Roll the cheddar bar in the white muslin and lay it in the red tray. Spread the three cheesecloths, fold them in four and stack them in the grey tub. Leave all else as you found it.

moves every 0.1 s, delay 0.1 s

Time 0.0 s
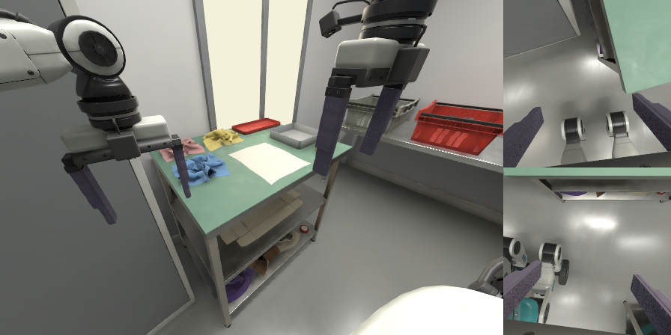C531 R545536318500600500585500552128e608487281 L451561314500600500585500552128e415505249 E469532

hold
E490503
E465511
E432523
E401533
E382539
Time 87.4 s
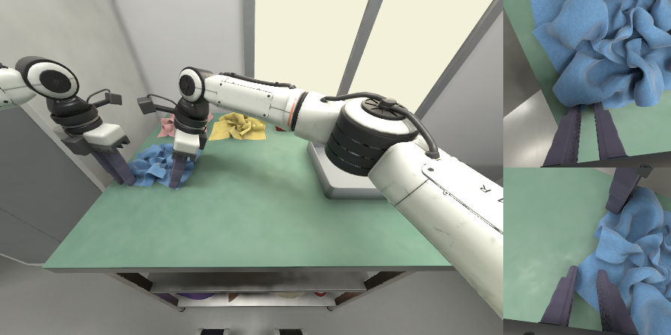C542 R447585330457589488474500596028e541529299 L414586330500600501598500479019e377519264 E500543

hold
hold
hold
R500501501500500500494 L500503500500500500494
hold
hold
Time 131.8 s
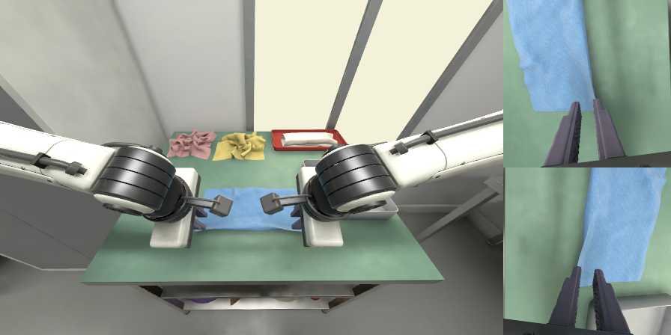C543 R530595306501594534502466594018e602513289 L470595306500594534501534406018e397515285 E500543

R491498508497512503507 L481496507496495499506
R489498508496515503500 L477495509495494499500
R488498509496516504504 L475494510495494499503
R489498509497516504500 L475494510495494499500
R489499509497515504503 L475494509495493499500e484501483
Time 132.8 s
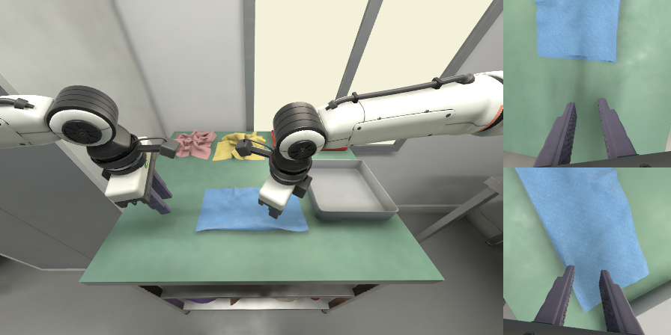C543 R518593315502598519557483580039e590515295 L444589315499599515525515404031e380518267 E500543

R489500507496516504503 L483496507497496499503
R489500508497516503500 L488497505497497499500
R489501508498516502500 L493499503498498500500
R489502508498516502500 L497500501
R489503508497516502503
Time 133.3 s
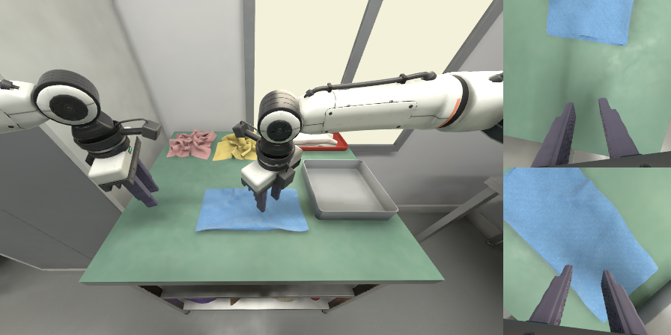C543 R513594319501599513578491562042e585517297 L437588318500600510531509405034e378519265 E500543

R488505509497516501500
R488506509497516501500e484502504
R489507508498516501500
R490507507498517502504 L500499500
R490509506497517502500
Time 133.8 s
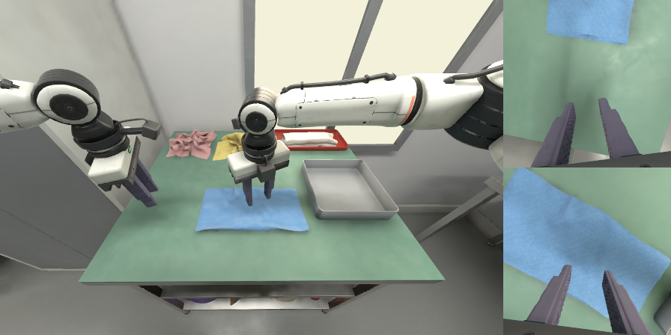C543 R506596323502600507593495536045e577518300 L437587318500600510531509405034e378519265 E500543

R492511506497516501500
R494513504498516501500
R496513503498514502503
R497515501498511501500
R499517500499507500500
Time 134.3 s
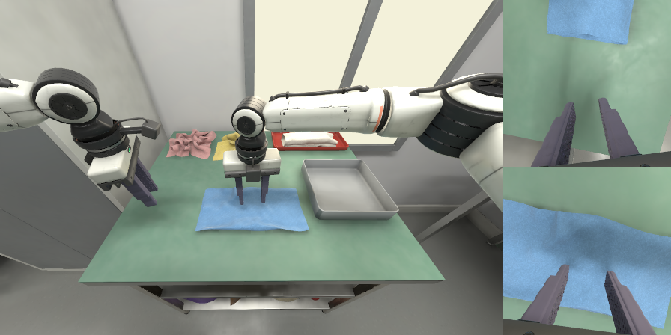C543 R502602326501600501600499507052e572523301 L437587318500600510531510405034e378519265 E500543

R500518500
R500516500e499506501
R500511500500500501500e501501500
R500506500e501501500
hold
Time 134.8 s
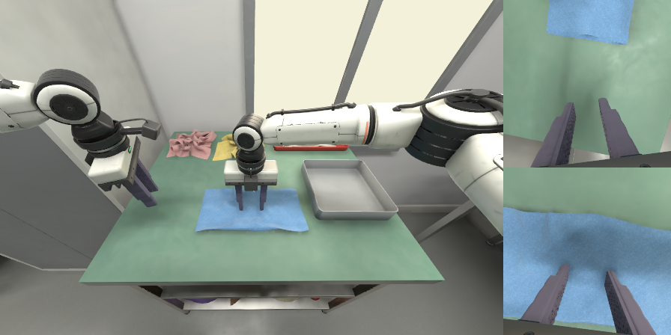C543 R502611326500600500600500500052e571527302 L437587318500600510531510405034e378519265 E500543

hold
hold
R500501500500500500494
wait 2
R500501500500500500495
hold
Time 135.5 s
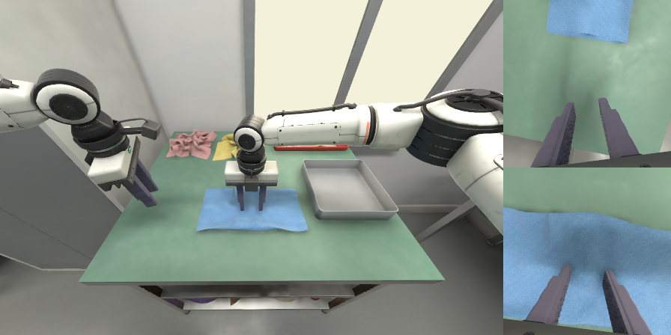C543 R502611326500600500600500500046e571527302 L437587318500600510531510405034e378519265 E500543

hold
R500501500500500500494
hold
R500501500500500500497
hold
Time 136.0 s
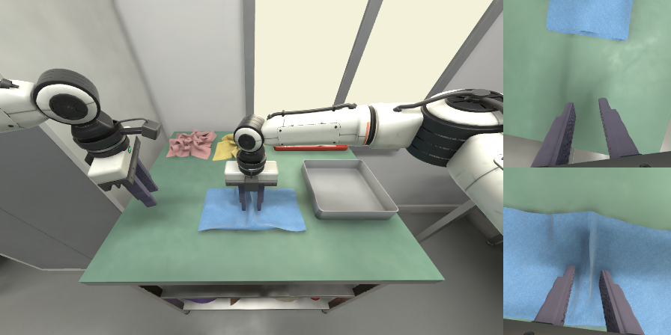C543 R502611326500600500600500500036e571527302 L437587318500600510531510405034e378519265 E500543

R501501500500500500494
hold
R500501500500500499497
hold
R500501500500500500500
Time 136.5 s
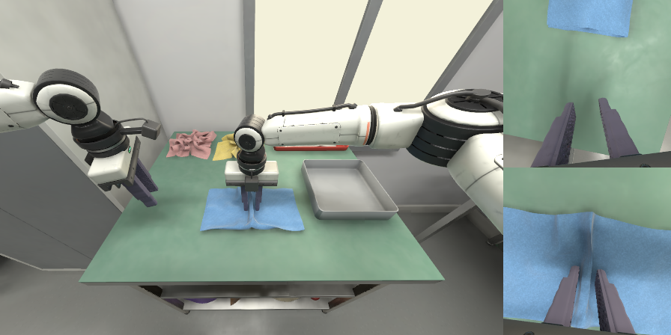C543 R502611326501600500600499500024e571527302 L437587318500600510531510405034e378519265 E500543

R500501500500500500494
hold
R500501500500500500497
hold
hold
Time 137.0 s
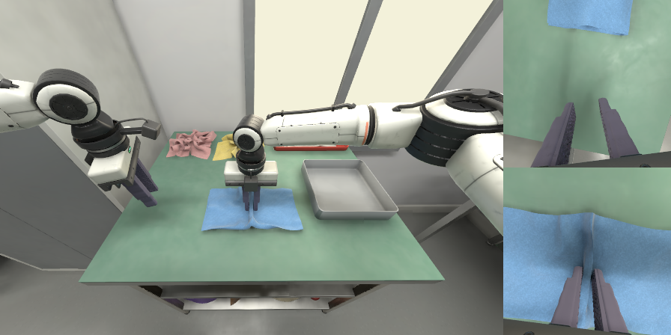C543 R502611326500600500600500500015e571527302 L437587318500600510531510405034e378519265 E500543

R500501500500500500494
hold
R501501500500500500496
hold
hold
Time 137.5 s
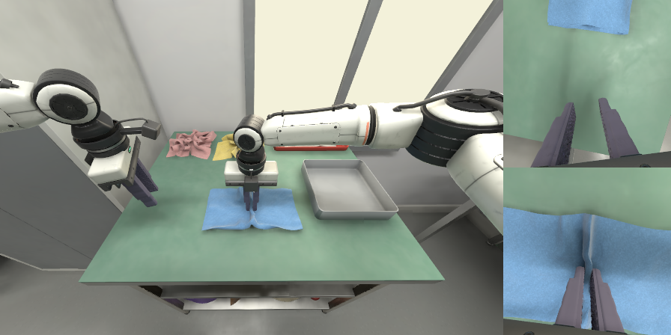C543 R502611326500600500600500500010e571527302 L437587318500600510531510405034e378519265 E500543

hold
R500501500500500500497
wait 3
R500500500
hold
R500499500
R500498500
R500491500
R500484500
R501475501
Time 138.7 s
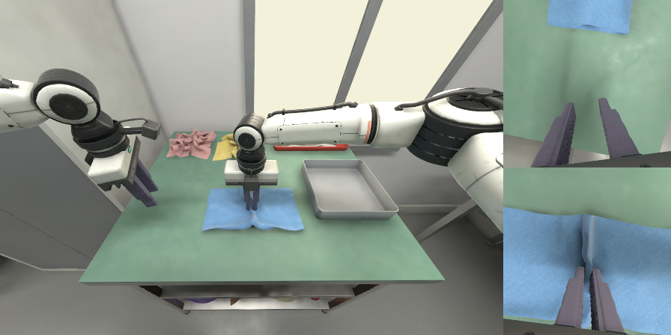C543 R502609326500600500600500500010e572526302 L437587318500600510531510405034e378519265 E500543

R501469501
R501467502
R502468502
R504469503e502483496
R505470504e501483496
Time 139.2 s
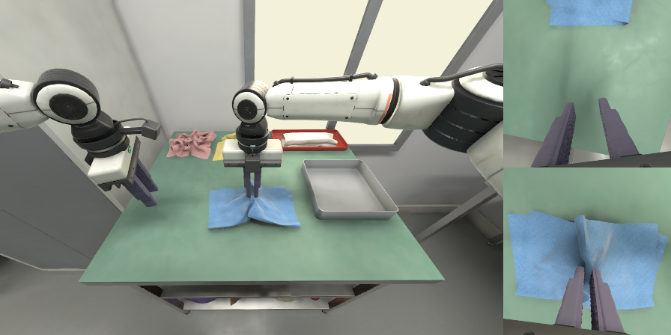C543 R503592327500600500600500500010e573517300 L437587318500600510531510405034e378519265 E500543

R509472507
R513474509
R517475512
R520476513
R518481511
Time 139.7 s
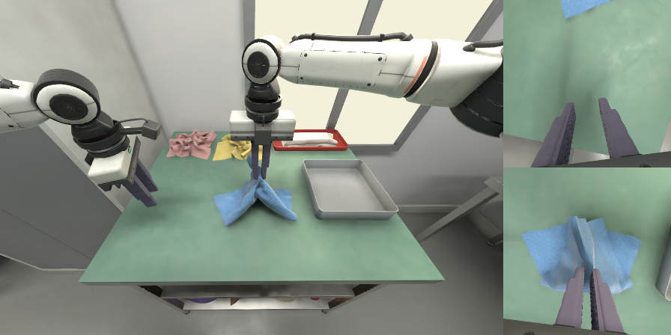C543 R510577332500600500600500500010e578512298 L437587318500600510531510405034e378519265 E500543

R514487509
R507494505
R502498501
R500500500
hold
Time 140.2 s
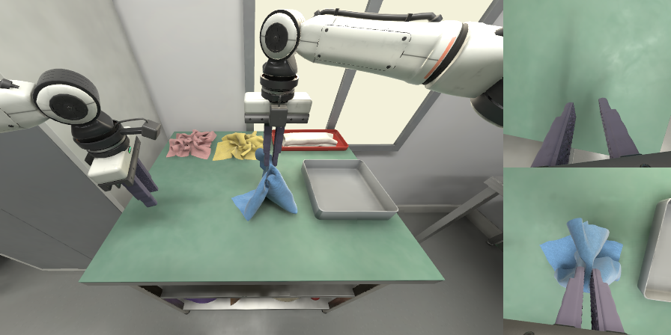C543 R515572335500600500600500500010e579511297 L437587318500600510531510405034e378519265 E500543

hold
hold
hold
hold
hold
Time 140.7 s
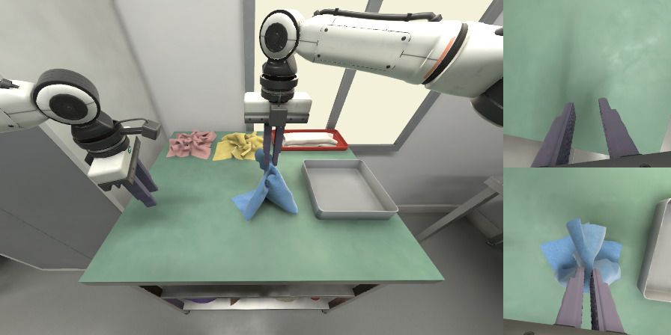C543 R515572335500600500600500500010e579511297 L437587318500600510531510405034e378519265 E500543

hold
hold
hold
hold
hold
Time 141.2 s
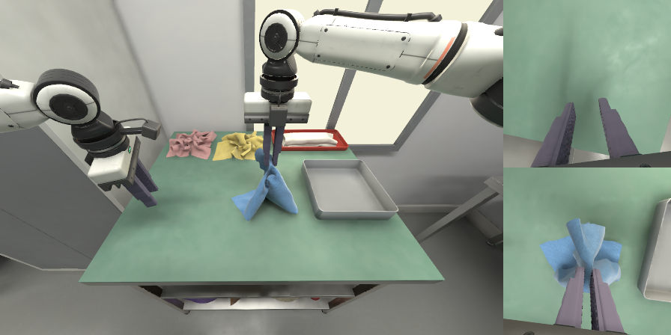C543 R515572335500600500600500500010e579511297 L437587318500600510531510405034e378519265 E500543

R499506499500500500495
R498512498
R498519498e499505502
R497524499
R496527498
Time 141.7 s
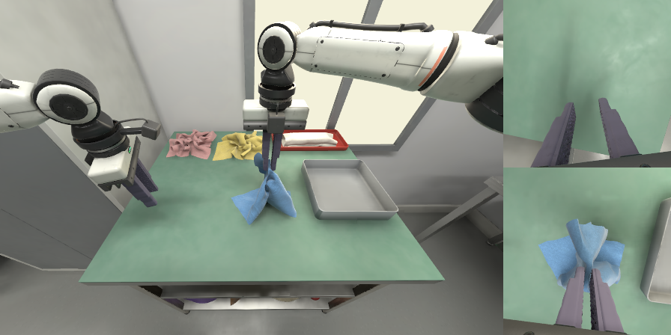C543 R514578334500600500600500500009e579513298 L437587318500600510531510405034e378519265 E500543

R497528498
R497527498
R497526499
R497527499
R498527499e497510503
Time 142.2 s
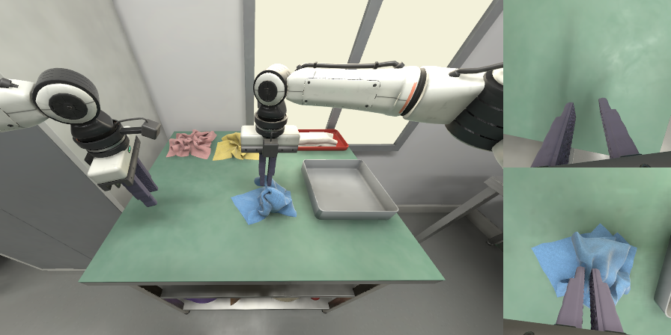C543 R512593333500600500600500500009e579521300 L437587318500600510531510405034e378519265 E500543

R498527499500500500500
R498526499
R499521500
R500515500
R500507500
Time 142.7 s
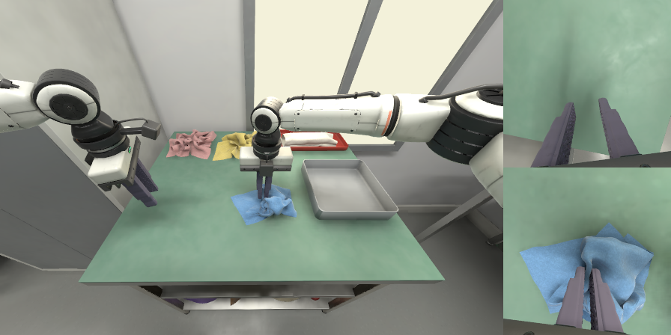C543 R511607333500600500600500500009e578526301 L437587318500600510531510405034e378519265 E500543

R499502500
hold
R500500500
hold
hold
R500495498
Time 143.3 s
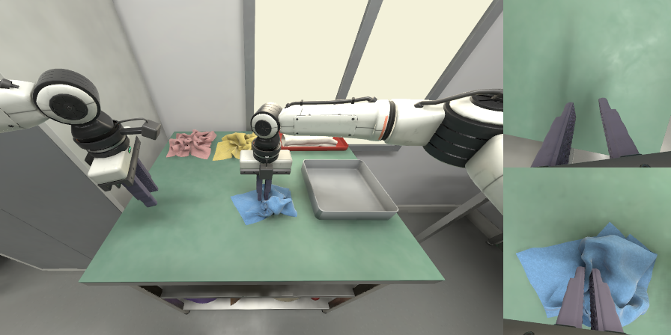C543 R511608333500600500600500500009e578527301 L437587318500600510531510405034e378519265 E500543

R500488495
R500479491
R500473487
R500474482e507482495
R500479477
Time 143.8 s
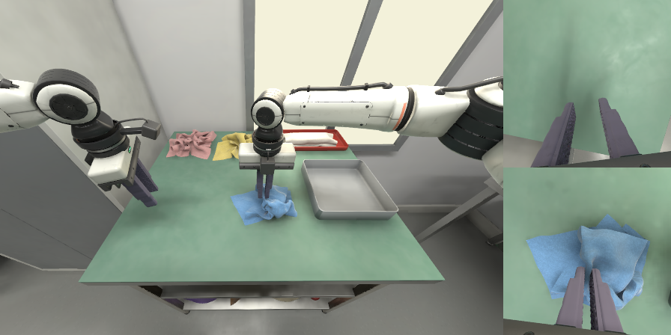C543 R511597327500600501600500500009e580520299 L437587318500600510531509405034e378519265 E500543

R500488471
R500496467
R500501464
R500504462e505494497
R500507463e503496498
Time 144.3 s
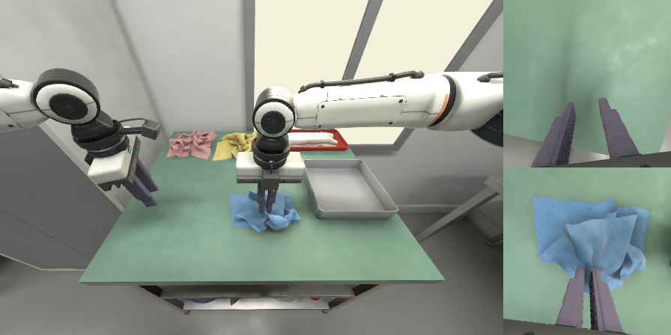C543 R511594309500600501600500500009e584516297 L437587318500600510531509405034e378519265 E500543

R500511467
R500517473
R500521478
R500519484
R500515489499500500525
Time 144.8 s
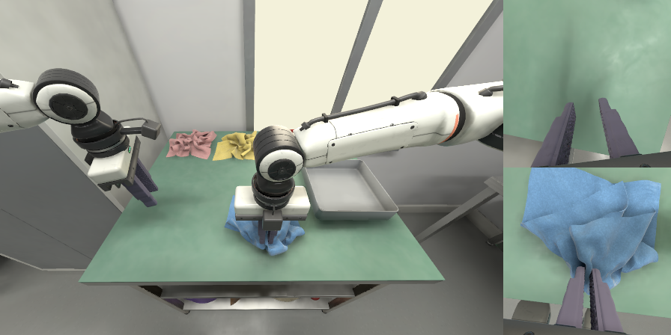C543 R511602296500600500600500500009e584518298 L437587318500600510531509405034e378519265 E500543

R500508494
R500503497500500500500
hold
R500500499
hold
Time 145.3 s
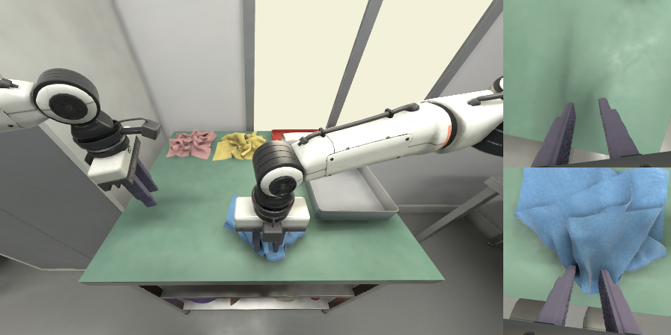C543 R511605293500600500600500500034e584520298 L437587318500600510531510405034e378519265 E500543

hold
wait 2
R500494500
R500488500
R501486501500497500500
R503486501500494500500
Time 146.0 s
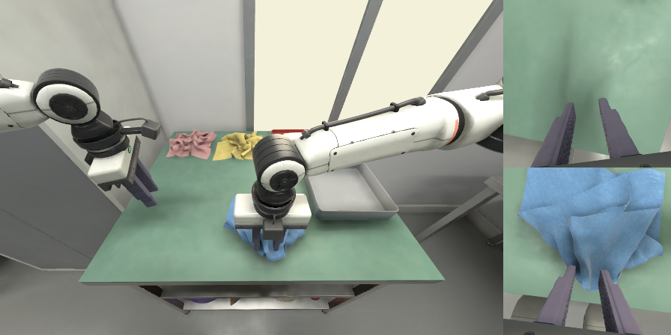C543 R511601293500600500600500502034e585518298 L437587318500600510531510405034e378519265 E500543

R506482503500491500500
R510477504500489500500
R514477507500486500500e515489491
R518480509500484499500
R520485512500483500500
